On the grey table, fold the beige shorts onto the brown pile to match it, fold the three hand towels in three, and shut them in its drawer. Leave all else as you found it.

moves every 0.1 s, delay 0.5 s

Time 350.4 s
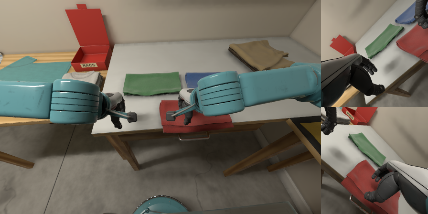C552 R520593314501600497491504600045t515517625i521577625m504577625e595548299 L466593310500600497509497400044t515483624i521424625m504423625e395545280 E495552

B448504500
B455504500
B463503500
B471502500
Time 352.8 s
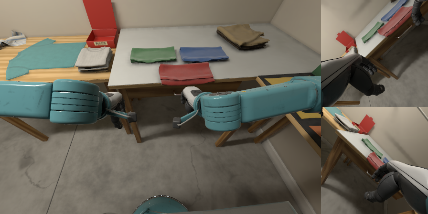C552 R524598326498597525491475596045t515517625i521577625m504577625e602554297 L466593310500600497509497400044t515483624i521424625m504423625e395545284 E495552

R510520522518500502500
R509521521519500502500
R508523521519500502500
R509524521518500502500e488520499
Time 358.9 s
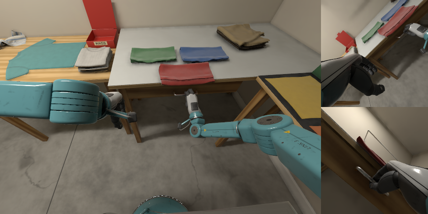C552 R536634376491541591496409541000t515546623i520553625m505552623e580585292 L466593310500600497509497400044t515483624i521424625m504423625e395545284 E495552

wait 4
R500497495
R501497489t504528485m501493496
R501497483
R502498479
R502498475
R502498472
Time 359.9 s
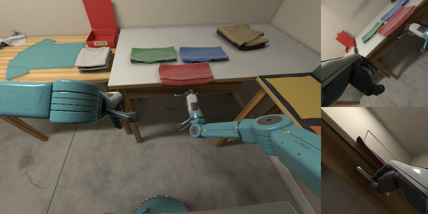C552 R536634376491541591496409541000t515546623i521553625m503550623e580585292 L466593310500600497509497400044t515483624i521424625m504423625e395545284 E495552

R503498470e514498494
R503498470e512498495
R502499470
R502499470
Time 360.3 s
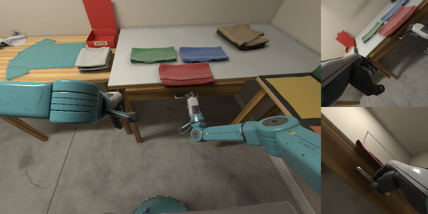C552 R537634368491541591496409541000t515545623i521553625m503550623e585585290 L466593310500600497509497400044t515483624i521424625m504423625e395545284 E495552

R503499469m502493495
R503499469
R502499470
R502499470m500494497
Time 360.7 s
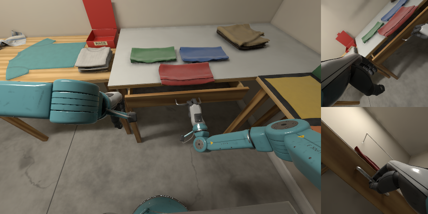C552 R538634355491541591496409540000t515545623i521552625m503550623e591585287 L466593310500600497509497400044t515483624i521424625m504423625e395545284 E495552

R502500469
R502500469e510506486
R502500472e510507483
R502500475e509507482
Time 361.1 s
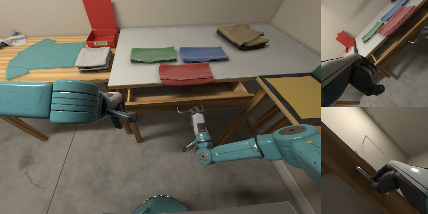C552 R539634344491541591496409540000t515545623i521552625m505550622e595586283 L466593310500600497509497400044t515483624i521424625m504423625e394545284 E495552

R501500478
R501500482
R501500486
R500500490e504503492
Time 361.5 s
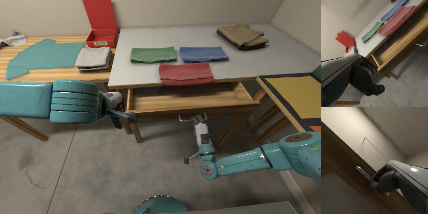C552 R540634332491541591496409540000t515546623i521553625m505550623e599588277 L466593310500600497509497400044t515483624i521424625m504423625e394545284 E495552

R500500494
hold
hold
hold
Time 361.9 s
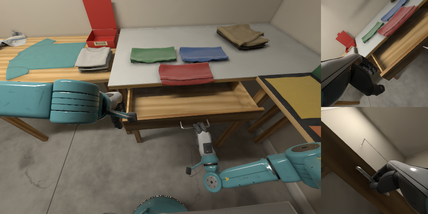C552 R541634324491540591496409540000t515546623i521552625m505550623e601590273 L466593310500600497509497400044t515483624i521424625m504423625e394545284 E495552

R500500497t503523489i498480491m500496498
R500500494t502519491i498483492m500497498
R500500492t502517493i498484493m500498499
R500500490t501515494i497486494e503502492
R500500487t501514494i497487494m500499499e504504489
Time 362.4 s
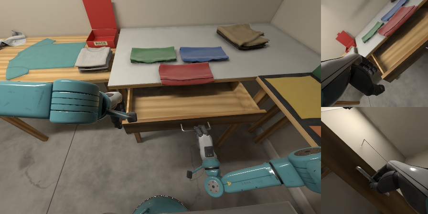C552 R541634322491540591496408540000t515546623i521552625m505550623e602591271 L466593310500600497509497400044t515483624i521424625m504423625e395545284 E495552

R502500486t503516493i501487495m500499499e505503489
R502500485t503516494i501488495e504503489
R501500485t502515494e504503489
R501500485t502514494e504503489
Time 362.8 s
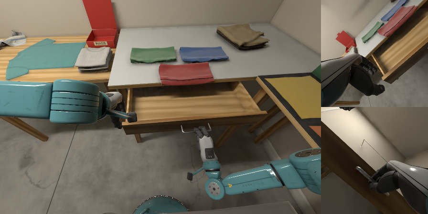C552 R541634319491540591496409540000t514544623i519553625m504550623e602591269 L466593310500600497509497400044t515483624i521424625m504423625e395545284 E495552

R501500485e504503488
R501500485i498489496m500499500e503503488
R501500485e503503489
R501500486t501513495e503502489
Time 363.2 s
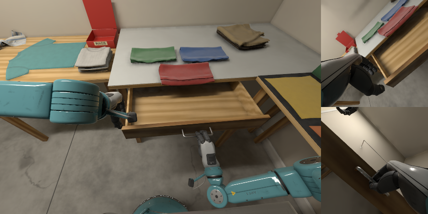C552 R542634313491540591496409540000t515545623i521553625m504551623e604593265 L466593310500600497509497400044t515483624i521424625m504423625e395545284 E495552

R501500488i499488495e503502489
R501500489
R500500490
R500501493
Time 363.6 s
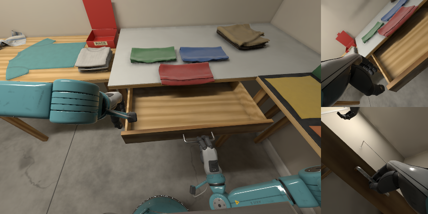C552 R543634307491540591496409540000t515545623i521554626m504551624e606594260 L466593310500600497509497400044t515483624i521424625m504423625e395545284 E495552

R500501495i499489496e501501494
R500500496
hold
hold
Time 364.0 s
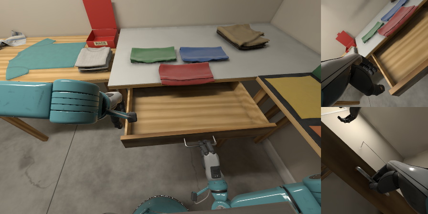C552 R543634303491540591496409540000t514544623i521553625m504551624e606595257 L466593310500600497509497400044t515483624i521424625m504423625e395545284 E495552

hold
R500501497
R500501495t501514494
R500500491
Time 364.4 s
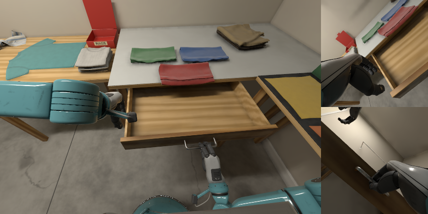C552 R543634302491540591496408540000t514544623i521553626m504551624e607595255 L466593310500600497509497400044t515483624i521424625m504423625e395545284 E495552

R501500489e502501490
R501500487e503502487
R501500487t500514495e502502488
R501500487
R501500487
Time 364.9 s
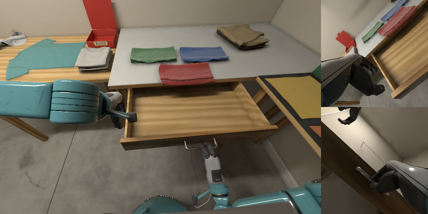C552 R543634300491540591496409540000t514545623i521553626m504551624e607595254 L466593310500600497509497400044t515483624i521424625m504423625e395545284 E495552

R501500488
R501500490e501501491
R500500492e502501490
R500500491e502500490
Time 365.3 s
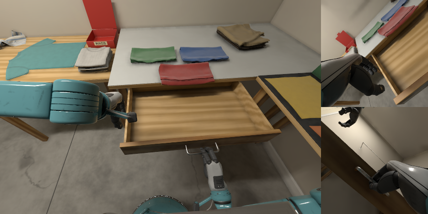C552 R544634295491540591496409540000t514544624i521553626m504551624e608596250 L466593310500600497509497400044t515483624i521424625m504423625e395545284 E495552

hold
Rt503514494
hold
hold
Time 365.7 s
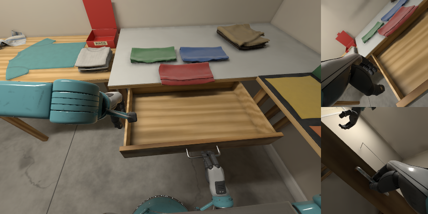C552 R544634292492540591496408540000t514545624i521555626m504552624e608596246 L466593310500600497509497400044t515483624i521424625m504423625e395545284 E495552

R500499497
R499499502
R499499502
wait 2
Rt502514494
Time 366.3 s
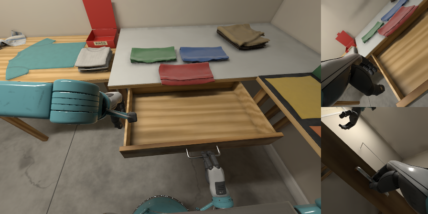C552 R544634292491540591496409540000t515545624i521555626m504552624e608596246 L466593310500600497509497400044t515483624i521424625m504423625e395545284 E495552

Rt501511496i500491497
Rt500504499i500497499m500499500
Rt500499500i500501500m500501500
Rt500499500i499502500m500502500
Rt500499500i499502500m500503500
Rt500498500i500503500m500503500
Rt500494500i500506500m500506501
Rt501486500i500510500m500512501
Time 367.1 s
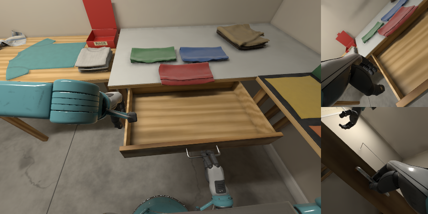C552 R544634293491540591496408540000t514543624i521555626m504551624e608596246 L466593310500600497509497400044t515483624i521424625m504423625e395545284 E495552

Rt501483500i500514499m500515501
Rt501481500i500516499m500518500
Rm500512500
Rt500492500
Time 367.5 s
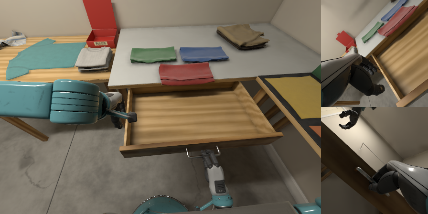C552 R544634293491540591496409540001t514540624i521558626m504555624e608596246 L466593310500600497509497400044t515483624i521424625m504423625e395545284 E495552

hold
hold
hold
hold
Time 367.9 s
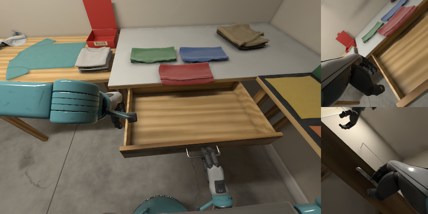C552 R544634293491540591496409540040t515520624i521575625m504575625e608596246 L466593310500600497509497400044t515483624i521424625m504423625e395545284 E495552

hold
R500499500
hold
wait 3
R501498491t500496500i501504500m500505500 L501500501501500500500t500504500i500496500m500496500
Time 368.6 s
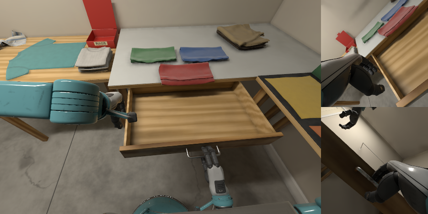C552 R544634293491540591496409540044t515517624i521576625m504576625e609596246 L466593310500600497509497400044t515483624i521424625m504423625e395545284 E495552

R502496482 L502500502
R502492479 L503500503502500500500
R502487482e507496488 L505500505504500500500
R501475490e512490489 L507501507506500501500
R502463499e516485495 L509501507508500501500
R502459504 L511501508509500501500
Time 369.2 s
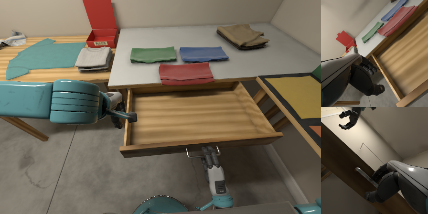C552 R544633289491541591496409540049t515515624i521579625m504579625e609596245 L466593311500600498509498400049t515485624i521421625m504421625e395545284 E495552

R502461508500500500500 L512502509510500501500
R501469517499500500500 L512503509512500501500
R499478526499500500500 L513504509513500501500
R498484538498500500500 L514505510514500501500
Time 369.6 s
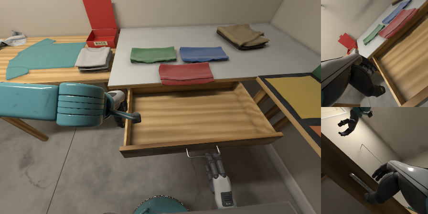C552 R545625285491541591496409541052t515514624i522580625m504581625e614592241 L469593313499600504509504401052t515486624i521420625m504419625e398546287 E495552

R498487546497500500500 L515505511514500501500
R498489547495499500500e502490523 L516506511514500501500e522506509
R498490545493500500500e502490523 L516506510514500501500
R498490543489500499500e502489522 L516506510514500501500
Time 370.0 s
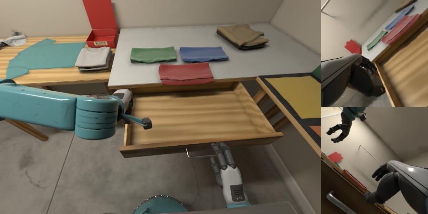C552 R545609292492543590496409542052t515514624i522580625m504581625e619586244 L474594318497597523509523403052t515486624i521420625m504419625e405548290 E495552

R497490541486500498500e502488521 L516507509514500501500
R498491538485500499500e500488520 L516507509513500501500
R498493534486500499500e499489520 L515506508511500501500
R499495529489500499500 L512506507509500501500
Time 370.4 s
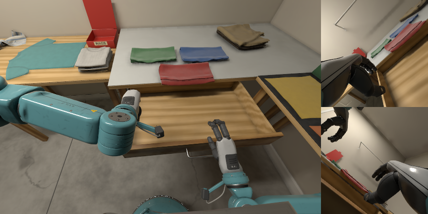C552 R544604311492549587496413549052t515514624i522580625m504581625e620582253 L481596324496590542509543410052t515486624i521420625m504419625e414551294 E495552

R499496524491500499500 L510505506508501501500
R499497519493500500500 L508503504506501500500
R499498513495500500500 L506502503504500500500e505508499
R500499507497500500500 Le502507498
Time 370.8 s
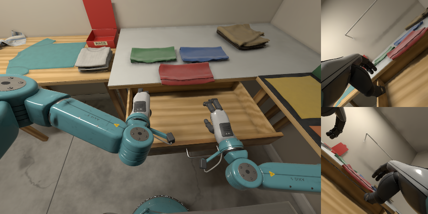C552 R543601326493564576494423564052t515514624i522580625m504581625e620577262 L487598328494582557508557419052t515486624i521420625m504419625e424555296 E495552

L501500500501500500500
R500500500 L500500500
hold
hold
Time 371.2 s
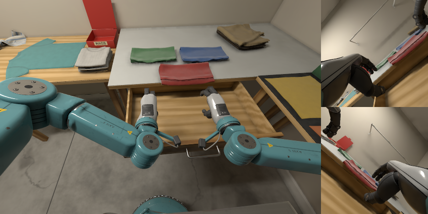C552 R543600335494574567493432573052t515514624i522580625m504581625e619575267 L491600331494575566507566425052t515486624i521420625m504419625e428558296 E495552

hold
hold
L500500501
hold
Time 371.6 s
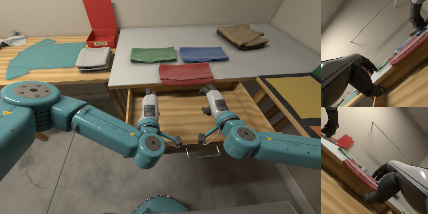C552 R543600336494574567493433574052t515514624i522580625m504581625e619575267 L491600331494574567507567426052t515486624i521420625m504419625e428559296 E495552

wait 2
B503497500
B512490500
B524481500
B534472500
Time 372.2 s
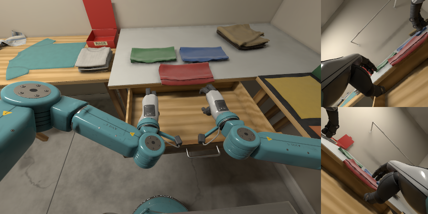C552 R543600336494574567493433574052t515514624i522580625m504581625e619575267 L491600331494574567507567426052t515486624i521420625m504419625e428559296 E495552

B540467501
B541466501
B537468500
B529474500
B519484500
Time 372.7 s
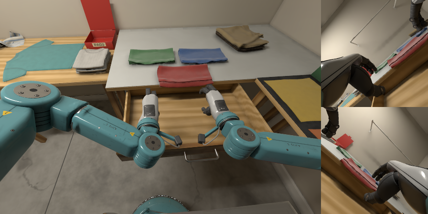C552 R543600336494574567493433574052t515514624i522580625m504581625e621575270 L491600331494574567507567426052t515486624i521420625m504419625e430559299 E495552

B508494500
hold
hold
hold
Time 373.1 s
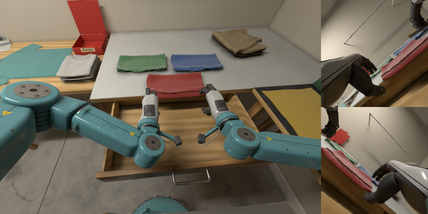C552 R543600336494574566493433574052t515514624i522580625m504581625e620575268 L491600331494574566507567426052t515486624i521420625m504419625e429559297 E495552

hold
hold
hold
R499504501502500500500 L499504502502500500500
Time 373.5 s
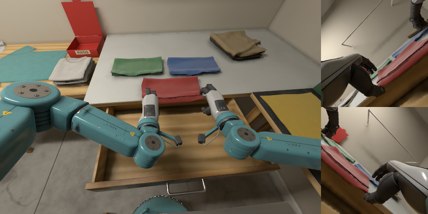C552 R543600336494574567493433574052t515514624i522580625m504581625e619575267 L491600331494574567507567426052t515486624i521420625m504419625e428559296 E495552

R498509503504500500500 L499509504504500500500e499511496
R497512505506500501500 L498512507506500501500e497518494
R497514506508500501500 L497514509508500501500e496521492
R497516509509500501500 L497515512510500501500e497522491
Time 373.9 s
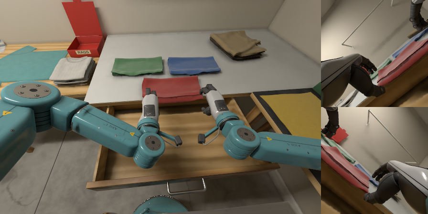C552 R543600336494574567493433574052t515514624i522580625m504581625e619575267 L491600331494574567507567426052t515486624i521420625m504419625e428559296 E495552

R496515512510500501500 L496515514510500501500e498521490
R496512514509500500500 L497512517509500501500e497519491
R497509517507500500500 L497509519507500500500e497515492
R498505521501500500500 L497505522501500499500e494509494
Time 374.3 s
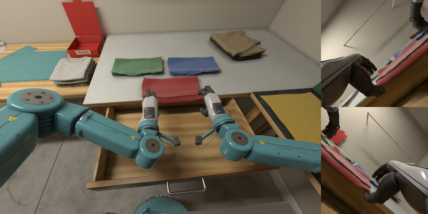C552 R542604338493568573494427568052t515514624i522580625m504581625e617579266 L490605334493568573506573432052t515486624i521420625m504419625e428566294 E495552

R498501523495500500500 L497502524495500499500
R499500518491500499500 L499501518491501499500
R500501510489500499500 L500501509490501499500
R499501504489499499500 L500501504489500499500
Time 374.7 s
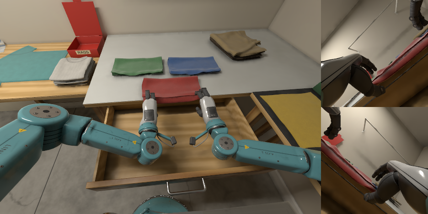C552 R540610346493558581494419558052t515514624i522580625m504581625e612584267 L489610343492558581506581442052t515486624i521420625m504419625e427574290 E495552

R499501502490499499500 L500501503490500499500
R500501502491500499500 L500501502491500499500
R500501502492501500500 L499501501492500499500
R500501501494500500500 L499501501494500500500
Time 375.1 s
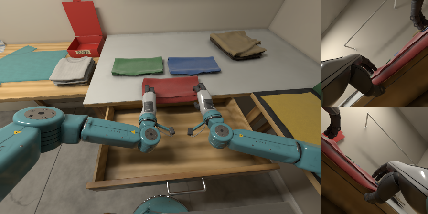C552 R540611352493567574494426567052t515514624i522580625m504581625e611582271 L488611349493567574506574433052t515486624i521420625m504419625e424573290 E495552

R500501500496500500500 L500501501496500500500
R501501500
hold
hold
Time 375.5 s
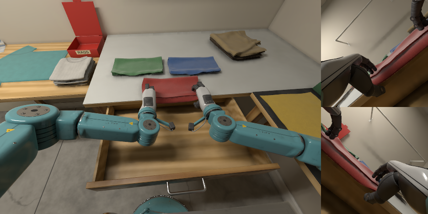C552 R539611352494577564493436576052t515514624i522580625m504581625e611580273 L488611349494577564508564424052t515486624i521420625m504419625e423571290 E495552

hold
L500500499
hold
R500501499
